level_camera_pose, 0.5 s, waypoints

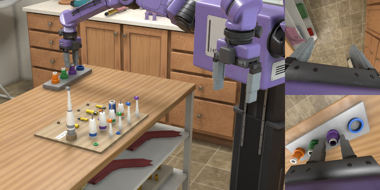R -330 671 2056, -1 100 0, 68 0 73, 39. L 224 408 1043, 0 100 0, 62 0 -79, 94. Base. Camera 742, 0 37 93, 100 0 0
R417668764499600500568500573039 L556602511500600500562500421094 B500500500

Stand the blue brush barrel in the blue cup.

R440663719509600498550497587043
